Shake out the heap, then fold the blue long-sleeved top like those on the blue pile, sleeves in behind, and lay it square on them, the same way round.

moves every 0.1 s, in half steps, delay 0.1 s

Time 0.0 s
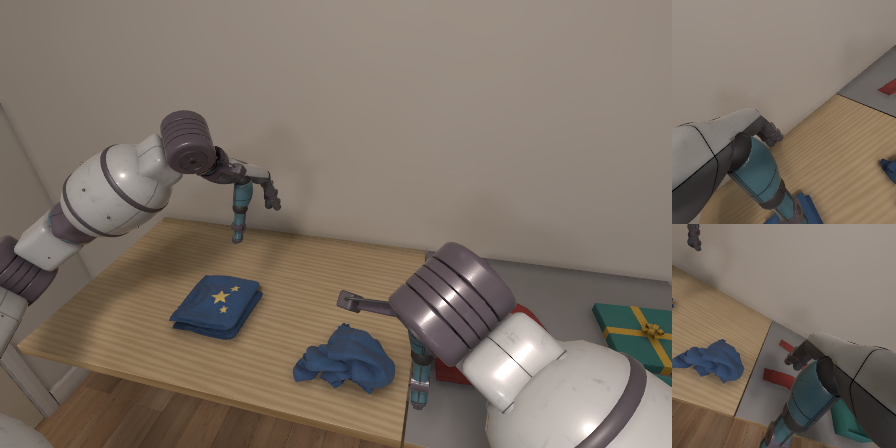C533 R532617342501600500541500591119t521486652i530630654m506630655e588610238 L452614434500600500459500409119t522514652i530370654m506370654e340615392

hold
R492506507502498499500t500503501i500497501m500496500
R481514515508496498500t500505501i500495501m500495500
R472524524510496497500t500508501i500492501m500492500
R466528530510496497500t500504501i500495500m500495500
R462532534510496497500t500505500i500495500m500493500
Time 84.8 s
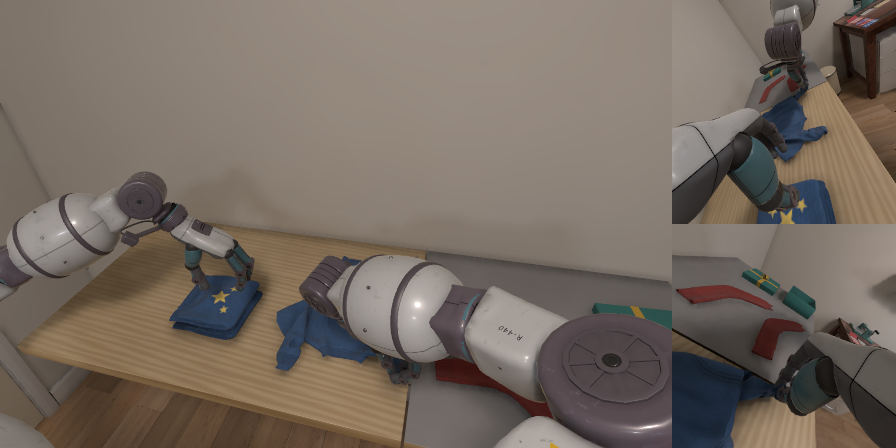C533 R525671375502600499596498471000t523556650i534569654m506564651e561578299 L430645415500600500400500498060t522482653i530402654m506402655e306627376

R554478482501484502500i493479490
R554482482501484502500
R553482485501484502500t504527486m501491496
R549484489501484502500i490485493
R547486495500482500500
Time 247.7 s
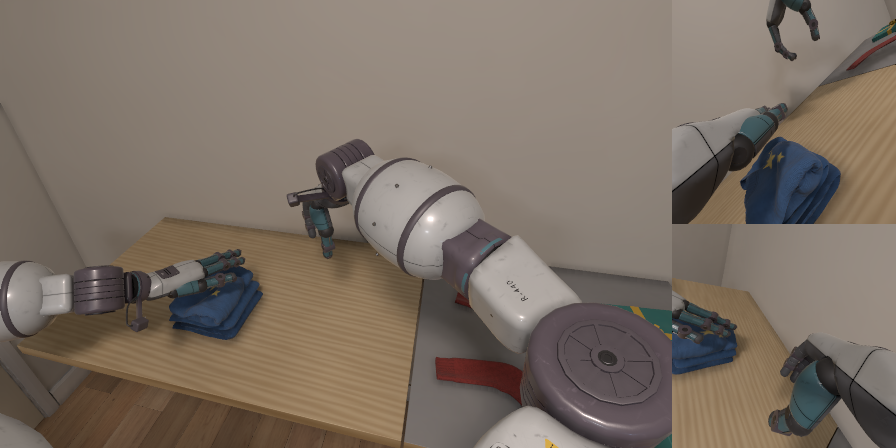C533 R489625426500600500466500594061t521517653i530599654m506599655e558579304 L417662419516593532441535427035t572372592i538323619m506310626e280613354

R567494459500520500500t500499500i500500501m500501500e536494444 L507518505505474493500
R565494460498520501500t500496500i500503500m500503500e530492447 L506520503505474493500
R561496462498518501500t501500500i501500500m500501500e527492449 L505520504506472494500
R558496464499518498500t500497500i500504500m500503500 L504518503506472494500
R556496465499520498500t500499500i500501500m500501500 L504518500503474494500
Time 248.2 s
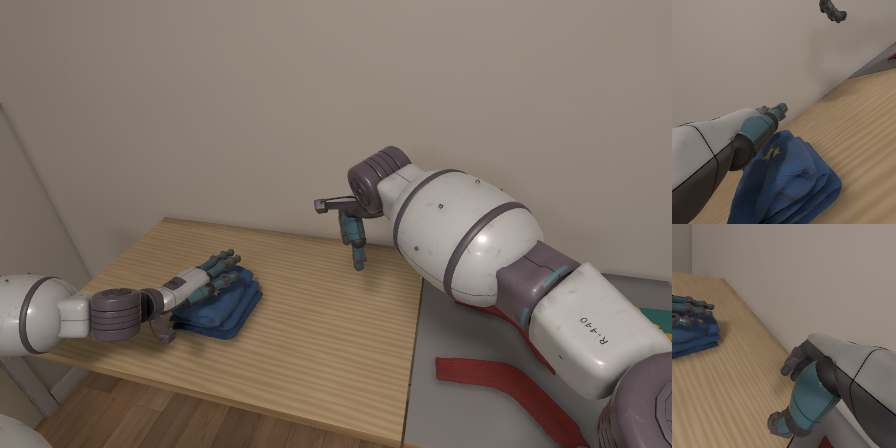C533 R507624415499600500484499599067t521514653i530601655m506602655e567577288 L419667421515590540464542417035t572372592i538323619m506310626e286615361

R553496467499520498500t500497500i500504500m500503500 L502518499503482496500
R549494469500520500500t500499500i500500499m500501500e522516465 L500520500502492499500
R542496473500520500500t500496500i500503500m500503500e520522473 L500520500
R538500477498520501500t500499500i500499500m500501500 L500522500
R531498481497520499500t500497500i500504500m500503500 L500522500
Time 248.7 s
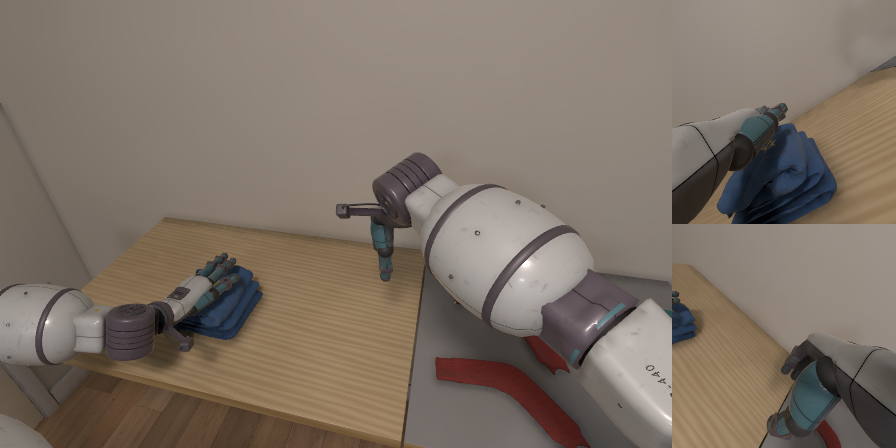C533 R521623406500600501503499600072t521512653i530604654m505605655e573579278 L419672421513589544477546414035t572372592i538323619m506310626e291618365

R525498484499520498500t500499500i500501500m501500500 L500522500
R518498488499520498500t500497500i500504500m500503500 L500522500
R513498491500520500500t500494500i500506500m500506500e504514503 L500522500
R505500497500514500500t500491500i500509500m500509500e505518504 L500520500
Rt500489500i500511500m500511500 L500520500
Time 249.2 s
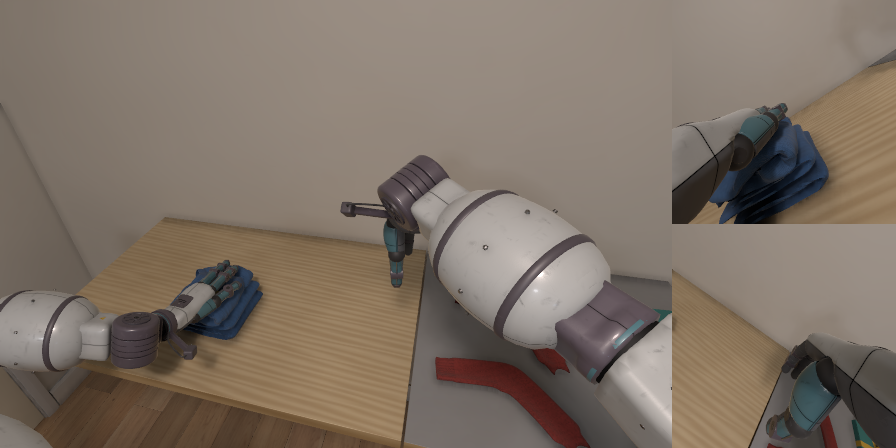C533 R527622402500600500522500597080t521508653i530609655m506608655e575580274 L419678421512589544477546414035t572372592i538323619m506310626e292620366

R500500500t500488500i500511500m500511500 L500518500
Rt500488500i500510500m500511500 L499514498
Rt500489499i500509500m500511500 L499510498
Ri500507499m500508500 L500506500
L501504502
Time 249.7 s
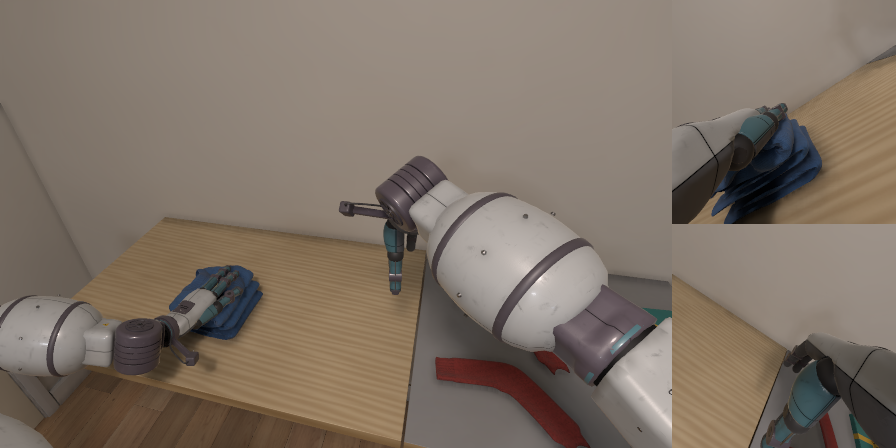C533 R528622402500600500525500597116t521490653i530626655m506626655e575581275 L419682421512589544477545414035t572372592i538323619m506310626e292622366

hold
hold
hold
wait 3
L500504500
L500506500503500501500
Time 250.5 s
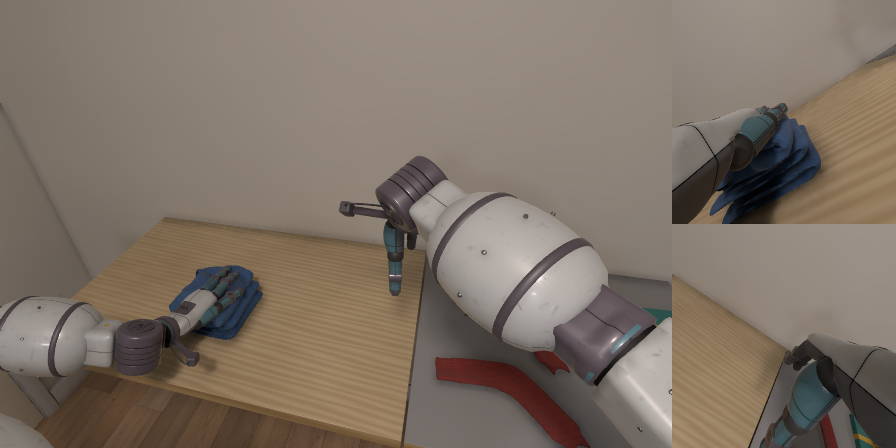C533 R528622402500600500525500597119t521487652i530630654m506630655e575581275 L419682421512589544477545414035t572372592i538323619m506310626e292622366

L500508500
L499510503502500499500
L499512503
L501510502502500499500
L501510502503500501500
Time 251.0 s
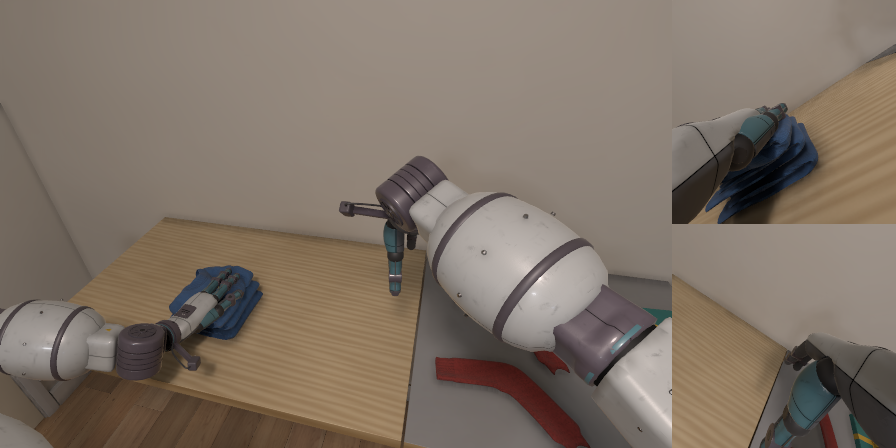C533 R528622402500600500525500597119t521487652i530630654m506630655e575581275 L419685421513588545477547415035t572372592i538323619m506310626e293623366

L500508500503498501500
L500506500
L500504500500500500500
hold
hold
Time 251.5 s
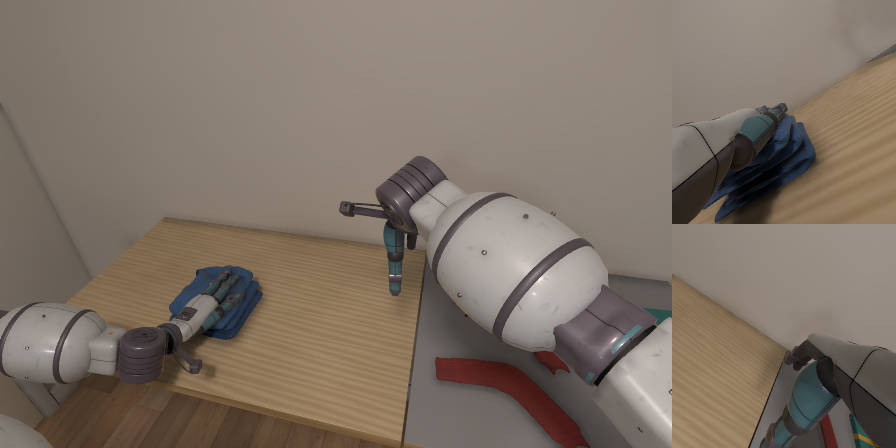C533 R528622402500600500525500597119t521487652i530630654m506630655e575581275 L419686421512587547477549416035t572372592i538323619m506310626e293624367

hold
Lt501500500m500501500
hold
L498500501m500501499
L498494501t501500500
L500486500e500490500
L500480500i499500501m500500501e500486500
